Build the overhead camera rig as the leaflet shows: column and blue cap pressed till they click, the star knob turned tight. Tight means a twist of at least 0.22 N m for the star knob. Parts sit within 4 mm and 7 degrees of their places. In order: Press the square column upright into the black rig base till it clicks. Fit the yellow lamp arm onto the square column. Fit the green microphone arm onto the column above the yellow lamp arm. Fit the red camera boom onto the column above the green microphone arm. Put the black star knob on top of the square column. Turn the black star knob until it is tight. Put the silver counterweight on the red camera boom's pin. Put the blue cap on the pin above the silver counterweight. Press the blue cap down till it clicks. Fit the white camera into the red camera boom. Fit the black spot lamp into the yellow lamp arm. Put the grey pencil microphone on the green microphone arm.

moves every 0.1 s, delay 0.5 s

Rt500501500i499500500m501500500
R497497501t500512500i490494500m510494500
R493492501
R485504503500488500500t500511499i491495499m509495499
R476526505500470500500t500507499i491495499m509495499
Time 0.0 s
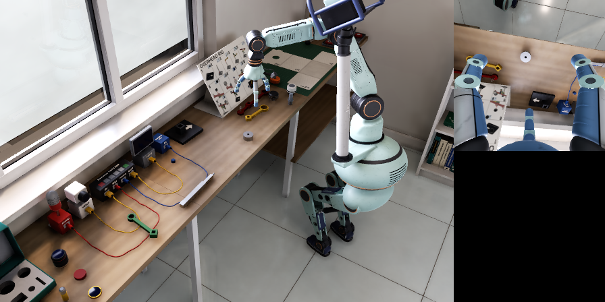C539 R529763671500600499418500443142t500418647i571541647m429541647e614695683

R472542506501460500500t500506500i490495500m510495500
R471547506501457500500t500505500i490494500m510494500
R472547506500456500500t500506500i489494500m511494500
R473546506500457501500t500507500i490494500m510494500
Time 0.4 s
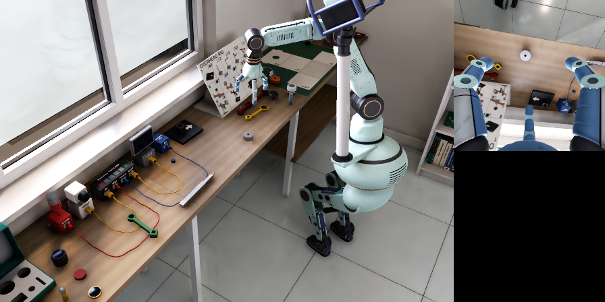C539 R526762672500600499419500441126t500429647i562535647m439535647e613696682

R473546506500457501500t500508500i490494500m510494500
R473546506500457501500t500508500i490494500m510494500
R475542505500461501500t500508500i490494500m510494500
R479535504500468501500t500509500i490494500m510494500
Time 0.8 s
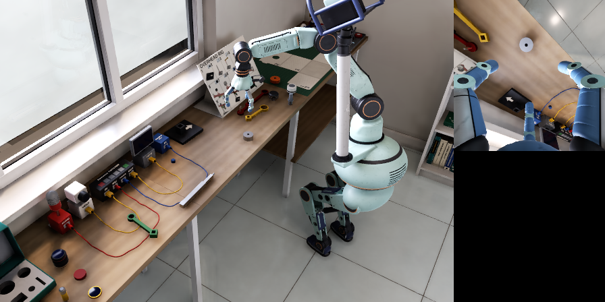C539 R514780674501600500467500406105t500436647i551530647m449530647e601704682

R485524503501477501500t500509500i496497500m504497500
R491514502501486501500t500512500i496497500m504497500
R496507501500493501500t500512500i497499500m503498500
Rt500505499i491495498m509495498
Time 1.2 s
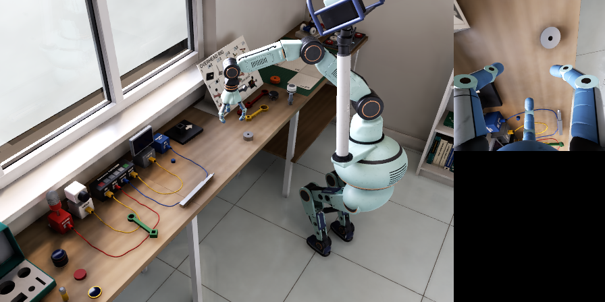C539 R503800677501600500531499405081t500446646i539523647m461523647e588716682

Rt500520493i471484487m529484487
R500500500500500500500t500509498i490494497m510494497
Rt500522493i480488490m520489490
Rt500492504i517510507m483510507
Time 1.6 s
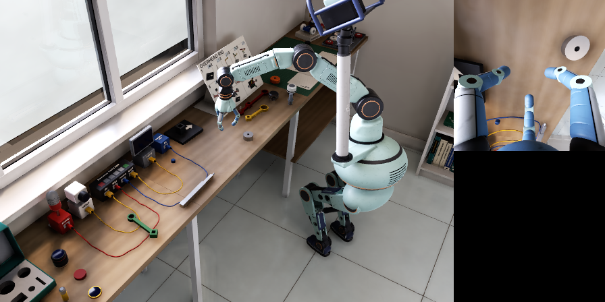C539 R497809678500600500558500419062t500458647i533518647m467518647e581724681

hold
Ri519511507m481511507
hold
B500503503
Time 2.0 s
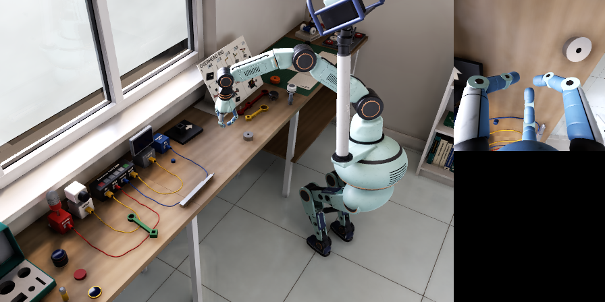C539 R497810679500600500559500419024t500473643i514508641m486508641e581725682

B500508507
B500513512
B500518516
B499522520
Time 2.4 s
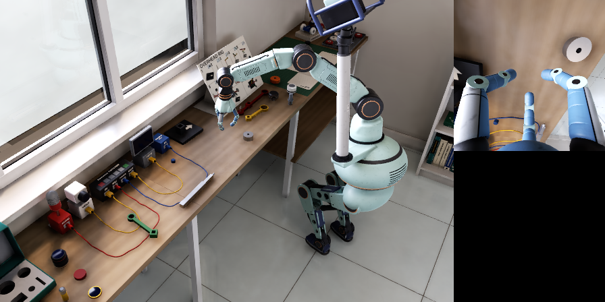C539 R497810679500600500559500419051t500466646i529517647m471517647e581725682

R499500499 B499525523
B499529527
B499532529
B499535531
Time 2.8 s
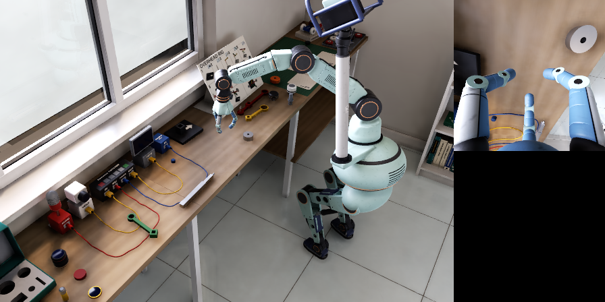C539 R494810672500600500561500421054t500465647i530518647m470518647e578725678

B499536533
B499536533
B499536533
B499535533
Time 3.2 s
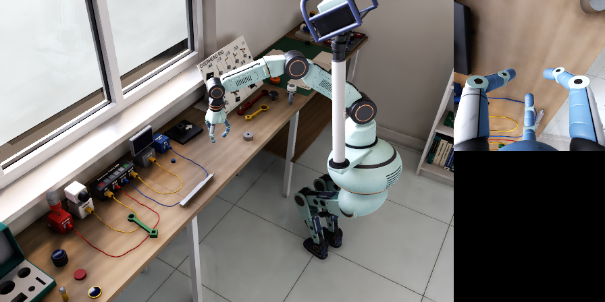C539 R485809653500600500567500425054t500465647i530518647m470518647e570725666

B499534532
B499532529
B499529526
B499525523
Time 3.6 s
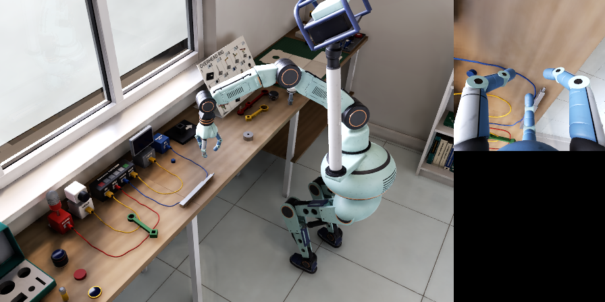C539 R476809627500600500574500432054t500465647i530518647m470518647e559725649

B499522520
B499517516
B500512511
B500507507
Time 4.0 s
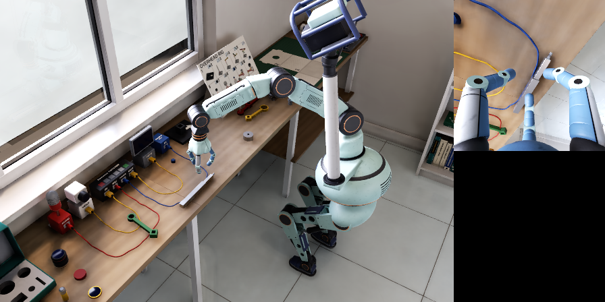C539 R471810601500600500580500440054t500465647i530518647m470518647e551725631

hold
hold
hold
hold
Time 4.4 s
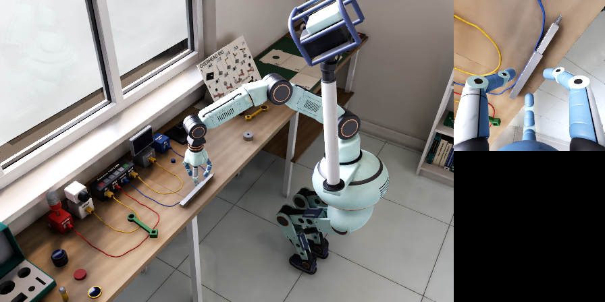C539 R468810585500600500583500444054t500465647i530518647m470518647e547725618

hold
R502503497
R503506495
R502509495
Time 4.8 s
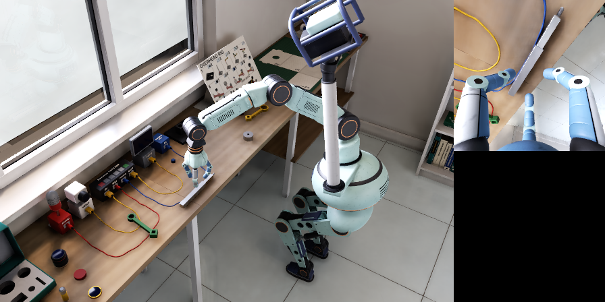C539 R468809584500600500584500445054t500465647i530518647m470518647e546725616

R500511498500499500500
R500509500
R500505501
R500502500
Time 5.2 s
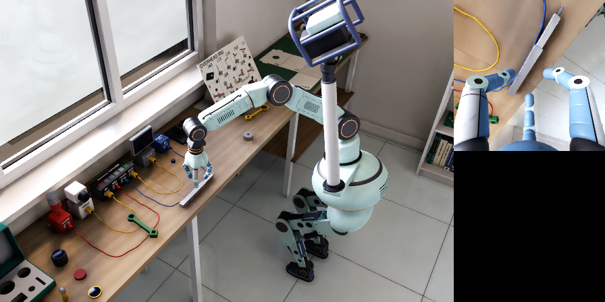C539 R469810583500600500584500445054t500465647i530518647m470518647e546725616

R500501500
hold
hold
hold
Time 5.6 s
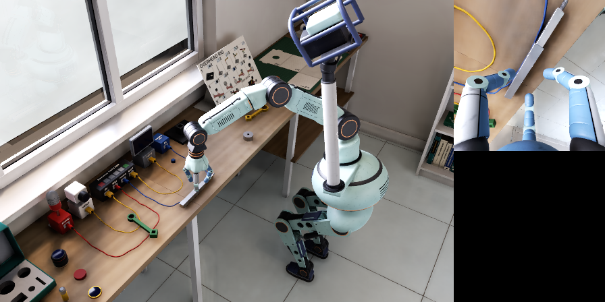C539 R469814582500600500584500446054t500465647i530518647m470518647e545726615

R500505501
R500511502
R500517502
R500521500
R500519500
R500515500
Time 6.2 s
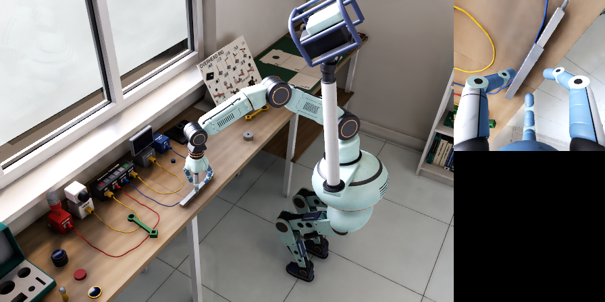C539 R469815582500600500584500446054t500465647i530518647m470518647e545726615

R500510500
R500506500
hold
hold
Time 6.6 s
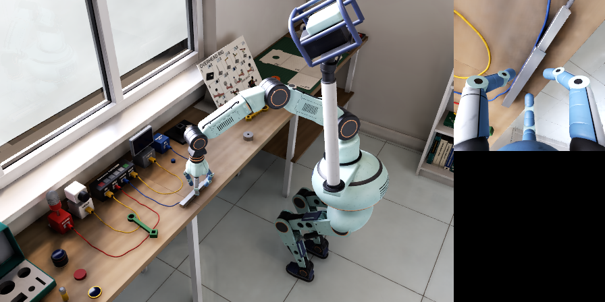C539 R469821583500600500584500446054t500465647i530518647m470518647e544729615

hold
hold
hold
Rt500505500i496497500m504497500
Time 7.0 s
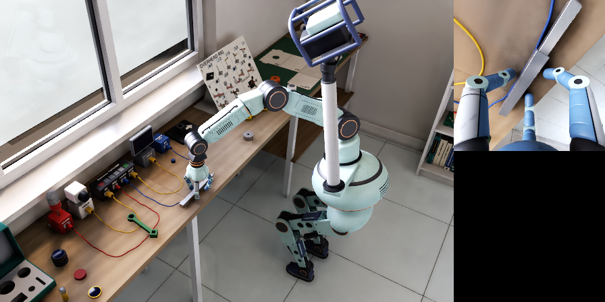C539 R469826583500600500584500446054t500465647i530518647m470518647e543730615

hold
Rt500505500i495497500m504497500
Rt500505500i495498500m505498500
Rt500505500i495498500m505498500
Rt500505500i495498500m505498500
Rt500501500i495497500m505497500
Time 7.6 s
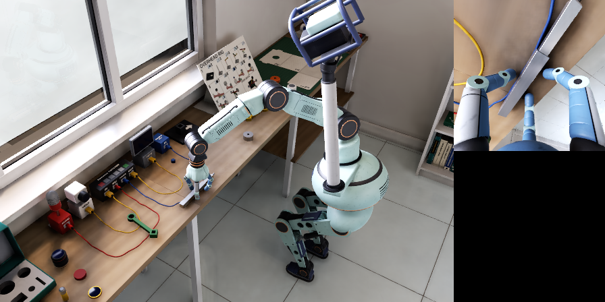C539 R469826583500600500584500446051t500467647i529517647m471517647e543730615

Rt500499500i496497500m504497500
Ri496497500m504497500
Ri495497500m505497500
Ri495497500m505497500
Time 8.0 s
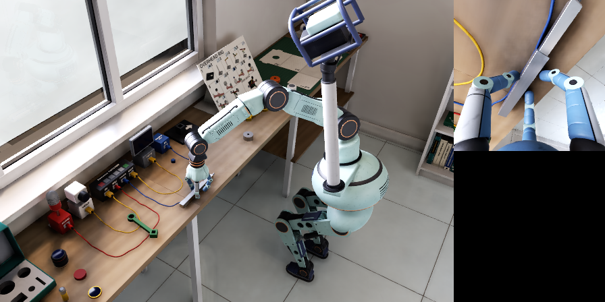C539 R469826583500600500584500446038t500473647i523514647m476514647e543730615

Ri495497500m505497500
Ri495497500m505497500
Ri495497500m505497500
Ri495497500m505497500
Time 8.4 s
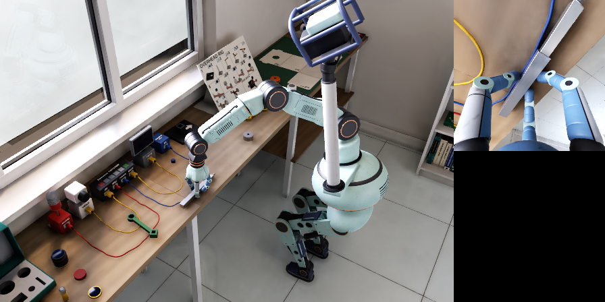C539 R469826583500600500584500446031t500473647i519511647m481511647e543730615

Ri494497500m506497500
Ri494496499m501500499
Ri494496499
Rt500510497i489493493m512493493
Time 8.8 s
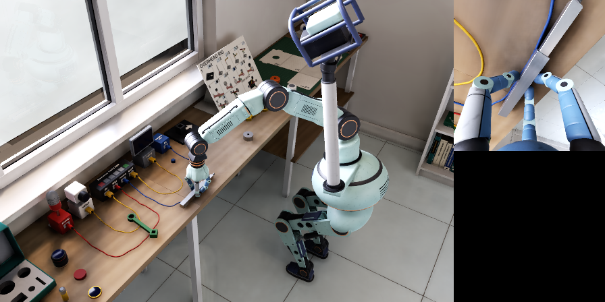C539 R469826583500600500584500446023t500473647i513508647m486508647e543730615

Rt500528486i470482472m532481474
Rt500542472i459475447m543475450
Rt500545467i458475439m542475442
Ri458475440m541475443
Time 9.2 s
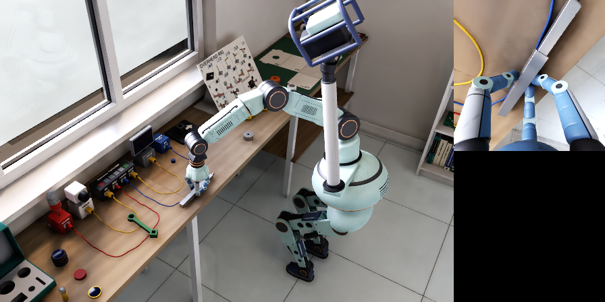C539 R469826583500600500584500446017t500472647i508506648m490506647e543730615

Rt500542470m541474444
Ri459474441
hold
hold
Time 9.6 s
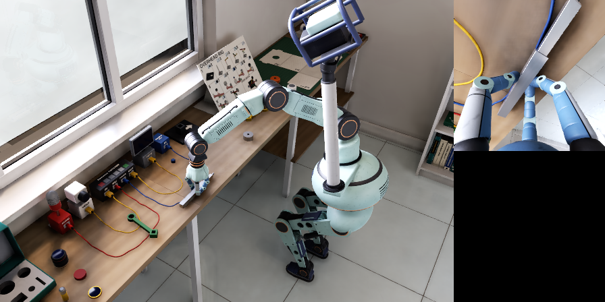C539 R469827583500600500584500446009t500475646i505504646m495504644e543730615

R500486502
R498473507501499499500
R494470523508492496500
R489473540516484492500
R486476549521480491500
R486479551523478492500
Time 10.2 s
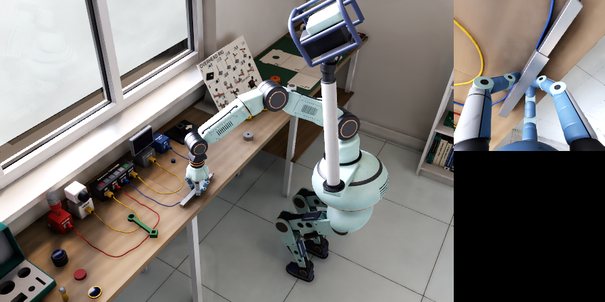C539 R469827583500600500584500446009t500476645i504505646m496505644e543730615

R488481551524477494500
R488482552525477495500
R488482552526477498500
R488482552526477500500
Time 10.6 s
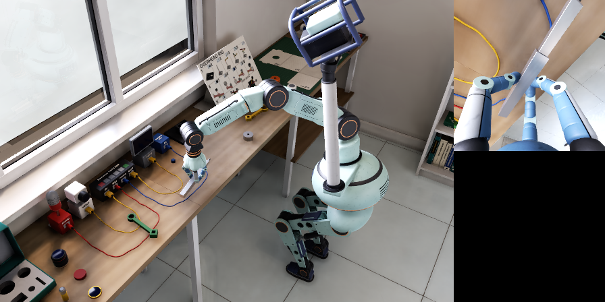C539 R467815593505599512590501457009t500476645i504505646m496505644e542731615

R488481553526477503500
R489482553525477505500
R489482553524477506500
R489482553524476508500
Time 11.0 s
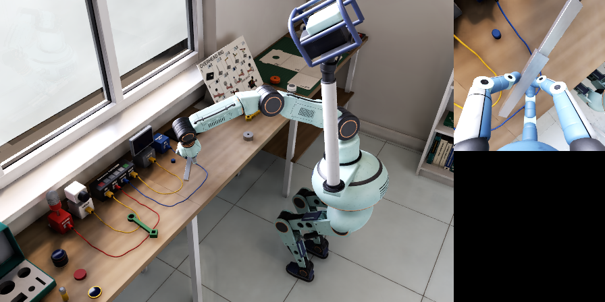C539 R461806616505588547599500489009t500476645i504505645m495505644e539736615

R489483554523476511500
R490484554522476513500
R490485554520477514500
R490486553518477514500
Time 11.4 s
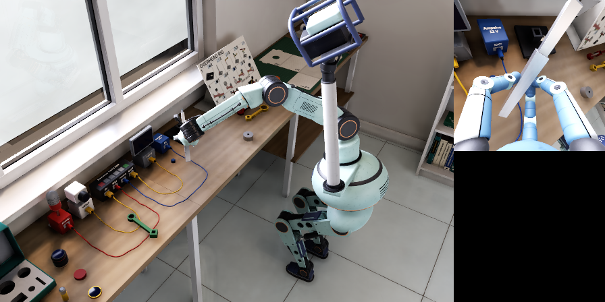C539 R456797640482565574597501523009t500476645i504505645m495505644e544726621

R492491545514481513500
R494496535510486510500
R496503520505492505500
R499508508502497502500
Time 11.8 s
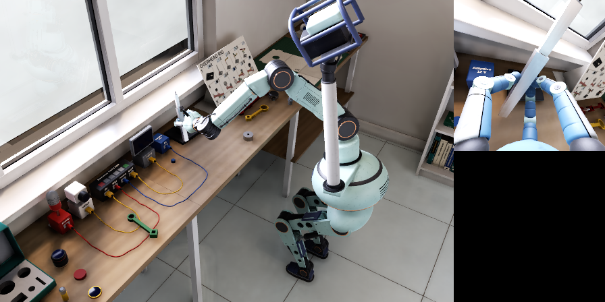C539 R450788664447532579583501555009t500476645i504505645m495505644e550717632

hold
R500501500500500500500
R500500500
hold
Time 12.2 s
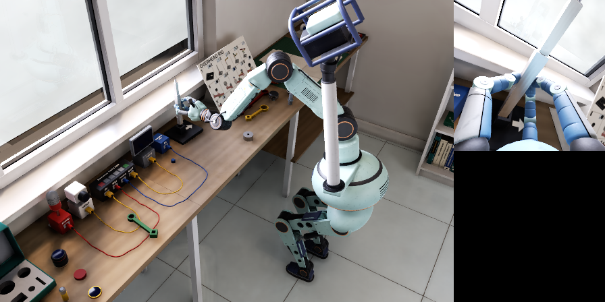C539 R445783684424503565565501576009t500476645i504505645m495505644e551716646

hold
hold
R501502501
R502505501
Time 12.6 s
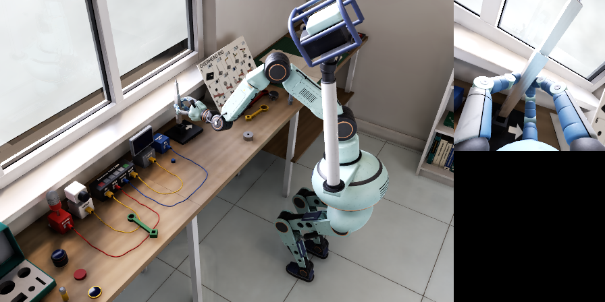C539 R445785686422501563563500578009t500476645i504505645m495505644e550718647

R502509501
R501512500
R500512500
R500509500
R501505500
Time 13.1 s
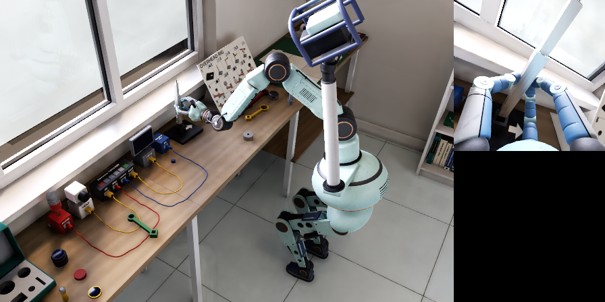C539 R445786686422501563563501578009t500476645i504505645m495505644e550718648

R500503500
hold
R500500500
hold
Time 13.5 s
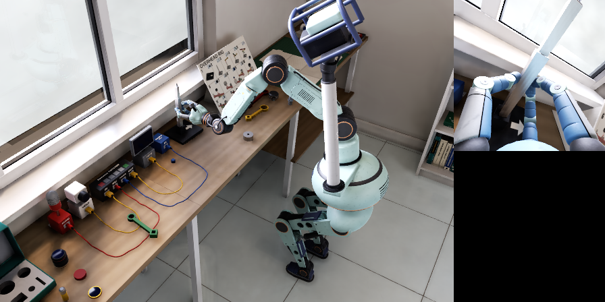C539 R445790686422501563563500578009t500476645i504505645m496505644e548721648

hold
R500500500
R500502500
R500504500
R500505500
R500505500
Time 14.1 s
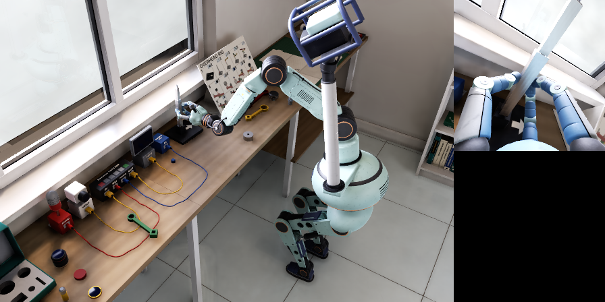C539 R445792686422501563563500578009t500476645i504505645m495505644e547722648

R500505500
R500505500
R500505500
R500505500
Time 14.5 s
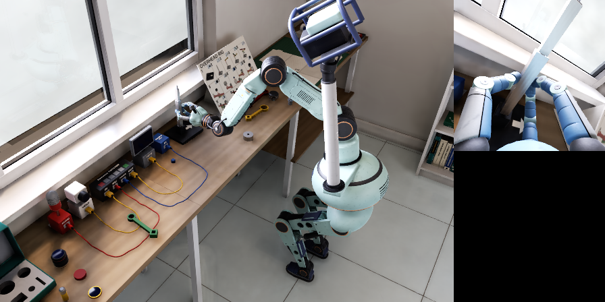C539 R445793686422501563563500578009t500476645i504505645m496505644e546722648

R500505500
R500505500
R500505500
R500505500
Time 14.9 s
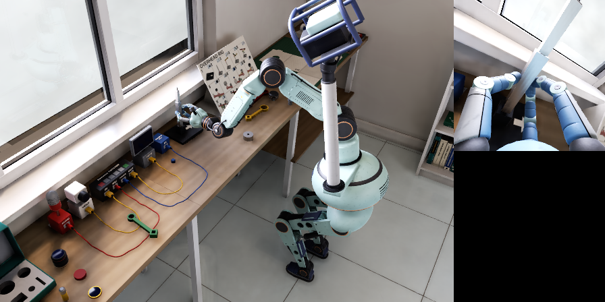C539 R445795686422501563563500578009t500476645i504505645m496505644e545724648

R500505500
R500506500
R500506500
R500506500
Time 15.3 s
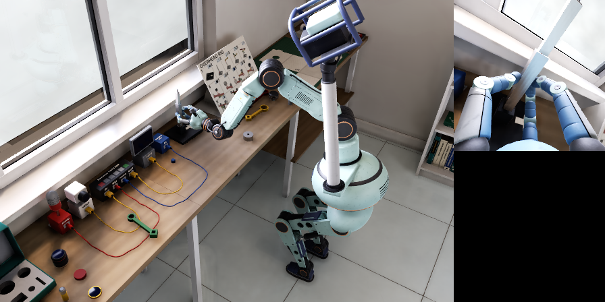C539 R445797686422501563563500578009t500476645i504505645m496505644e544726648

R500508500
R500510500499500499500
R500512500
R500514500t500542469
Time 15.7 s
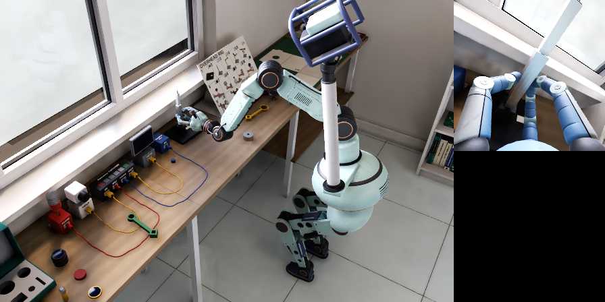C539 R445799686422501563563501578009t500476645i505505646m496505644e543727648

R500515500
R500517500i457474440
R500518500t500542470
R500519500
